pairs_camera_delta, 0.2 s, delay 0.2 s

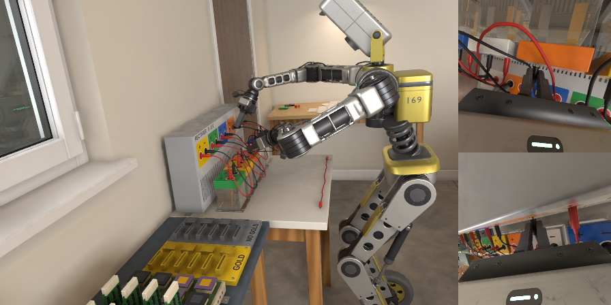R 40 -126 1679, -41 91 2, 31 12 94, 11. L 93 -19 1556, -63 29 72, -66 29 -69, 11. Base. Camera 579, -11 -95 -29

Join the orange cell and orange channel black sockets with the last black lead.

R: position x=-17 y=+0 z=+5 rotation rx=+0.1 ry=+0.0 rz=+0.5 grip=-11 | L: position x=+2 y=+20 z=+6 rotation rx=-0.3 ry=+0.2 rz=-0.4 grip=-11 | base forward=+0 left=+0 turn_left=+0.0
